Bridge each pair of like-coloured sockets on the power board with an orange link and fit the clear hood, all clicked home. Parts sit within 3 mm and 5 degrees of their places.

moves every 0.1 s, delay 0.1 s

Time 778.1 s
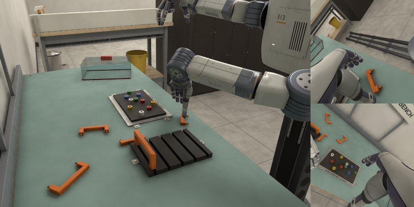C526 R521530499500600500409500459096t515488623i524605624m506606625r490540566l479539560e548520583 L529598447500600502488502401087t515504625i521402625m504402625r487401622l473404606e591557382

L500509500
L500516500
L500520500
L500521500
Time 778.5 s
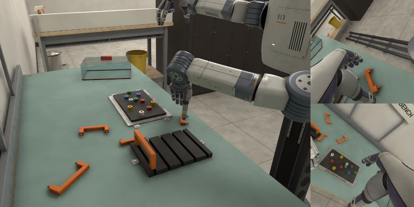C526 R521530499500600500409500459096t515488623i524605624m506606625r490540566l479539560e548520583 L529601447500600502488502401087t515504625i521402625m504402625r487401622l473404606e591559382

L500518500
L500513500
L500508500
L500504501
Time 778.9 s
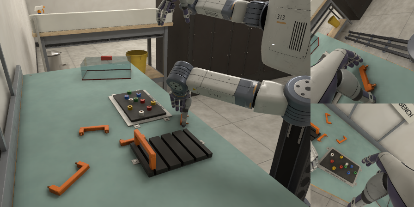C526 R521530499500600500409500459096t515488623i524605624m506606625r490540566l479539560e548520583 L528608447500600502488502401087t515504625i521402625m504402625r487401622l473404606e592562383

hold
hold
hold
R498502498497504496500t500511501i500485501m500488500 Lt500490500i500512500m500512500r500512500l499505502
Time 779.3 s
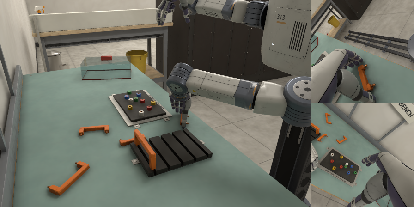C526 R521530499500600500409500459096t515488623i524605624m506606625r490540566l479539560e548520583 L528609447500600502488502401087t515504625i521402625m504402625r487401622l473404606e592562384

R495504494493509491500
R490509489488518482500t500513501i500488500m500488500 Lt500491500i500511500m500511500r500511500l499506502
R487512485484526475500t500512500i500489500m500488500 Lt500499499i500504500l500504500
R485515483482532469500t500512500i500488500m500488500 Lt500497500i500502500m500501500r500505500l500504500
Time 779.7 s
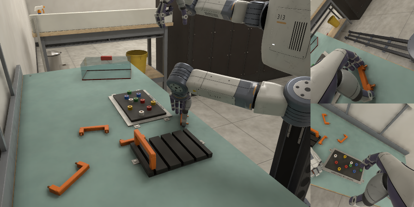C526 R520532495515598488404512474074t515501625i524589625m506592625r490540566l479539560e547521582 L529609447500600502488502401067t515496625i521414626m504414625r488414622l473414610e592562384

R485516482483534468500t500511500i500489500m500488500 Lt500484500i500506500m500502500l499501499
R486517481485536467500t500510500i500495500m500495500 Lt501472498i500512499m500505499l499499498
R487517481487537467500t500503500i500497500m500495500 Lt501471497i500514499m500507499
R488518481489539466500t500503500i500499500m500496500 Lt502472496i500517498m500511498r500502500l499500498
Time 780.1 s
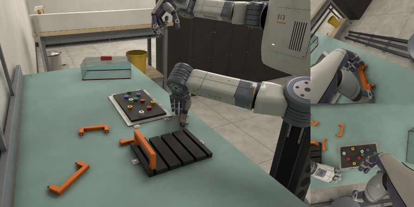C526 R515538487541579454415551511049t515515625i524577626m506580625r490540566l479539560e543524577 L528609447500600502488502401064t515492625i521414625m504413625r488418622l473418611e592562384

R489518482492539466500i500498500m500498500e493507489 L500498499i499518498m500512498r500503500l500501499
R490517481495538466500t501512498i500494499m500495498r500500498l500500498e492504487 L499491499500501502500
R490516481497539466500t500505499i500498499m500497499r500500499l500500499 L497483499499502505500
R491515479499539466500t500498500i500502500m500500501r500500501l501500500 L492474498497507514500e499484490
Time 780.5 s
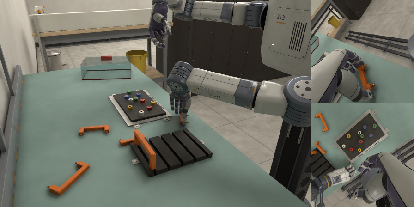C526 R511544478540553425461584538037t516522624i524573625m506575624r490540565l478539559e540527573 L528607447499600502487502401063t516492625i521414625m504414625r488421622l473419609e592562383

R491515480501538465500m500502501r500500501 L486469495496511523500
R491515479503537464500l500500501 L480467493494516532500
R491514479504537464500 L477470491493519537500
R492514478506537464500 L475472490493521540500
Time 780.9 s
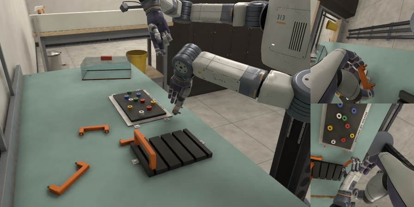C526 R506549470519541411525586545043t515517624i524576625m506576625r490540566l479539560e536530566 L521595445466594498473488405063t516492625i521414625m504414625r488421622l473419609e593556379

R492513479508535464500 L474473489493521541500
R491512478509534463500 L473473489493521541500e513498483
R491513477510533462500 L473474489492521541500
R490513476512533461500 L472475489492520540500
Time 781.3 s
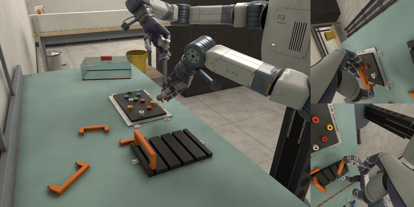C526 R502554461498547412579555527044t515517624i524576625m506576625r490540566l478539560e533532559 L509583441422563506461459417063t516492625i521414625m504414625r488421622l473419609e597555372

R489512477513531461500 L474478490493519537500t500472497
R489511477513530461500 L479483491495515529500
R489510479512527464500 L486489493497510520500
R492508484509520472500 L493494497498505510500
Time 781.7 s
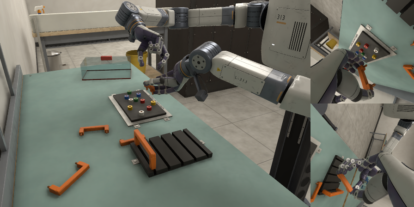C526 R498560452493565424600504494044t515517624i524576625m506576625r490540566l478539560e530535548 L499574438405524522468436430063t515493625i521414625m504414625r488421622l473419609e602557368

R495505490506514481500
R498503495503507491500
hold
R500500500500500500500
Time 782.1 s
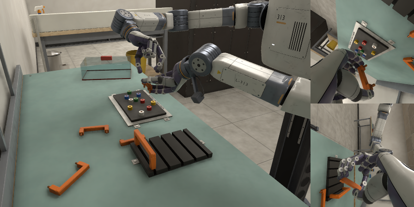C526 R496562449497572431596482477044t515517624i524576625m506576625r490540566l478539560e529536542 L498573437405519524469433432063t515493625i521414625m504414625r488421622l473419609e603558368

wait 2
R499503498t500505500i500495500m500495500
R499507494e499498495
R499512488t500505500i500495500m500495500e499502490
R499515484499500500500t500504500i500495500m500495500e498505486
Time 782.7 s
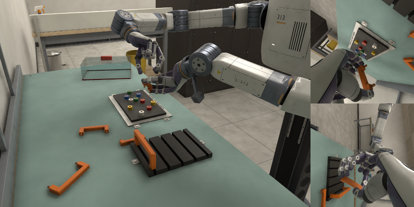C526 R496563448497572431596482477037t515521624i524572625m506572625r490540566l478539560e528537541 L498573437405519524469433432063t515493625i521414625m504414625r488421622l473419609e603558368

R499516483t500503500i500495500m500495500
R498514486t500503500i500495500m500495500
R499510491t500504500i500495500m500495500
R500507494i500495500m500495500
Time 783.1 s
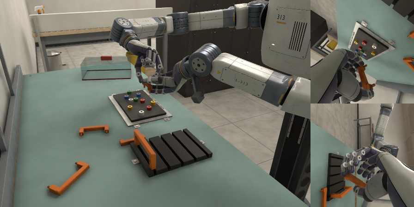C526 R496569442497572430596482477027t515525624i524566625m506566625r490540566l479539560e528539536 L498573437405519524469433432063t515493625i521414625m504414625r488421622l473419609e603558368

Rt500504500i500495500m500495500
R500501499t499504500i500495500m500495500
Rt499504500i500495500m500495500
Rt500504500i500499500m501500500
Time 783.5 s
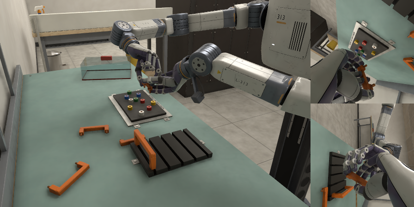C526 R496571440497572430596482477016t515529624i524560626m506560625r490540566l479539560e528539534 L498573437405519524469433432063t515493625i521414625m504414625r488421622l473419609e603558368

Rt500504500m500501500
Rt500505500
Rt501509497i499493498m499494497
Rt504529487i497482493m499483492r500500498l500500498
